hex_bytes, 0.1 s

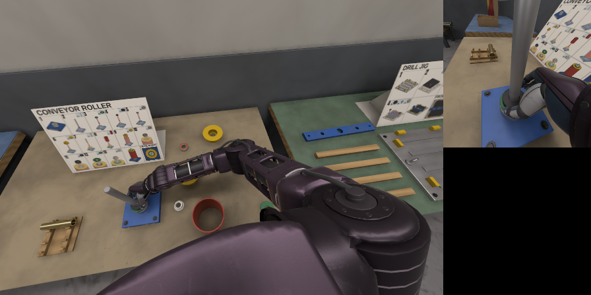R -323 625 135, -27 83 -48, -87 0 49, 26, tips 13 13 104, 12 66 105, 5 37 53, -8 36 47, -18 35 43. Base. Camera 694, 0 85 53, 100 0 0

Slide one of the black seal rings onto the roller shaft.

800800800800800800D8A8007CC8067FB834806800800800800800800800800800800800800
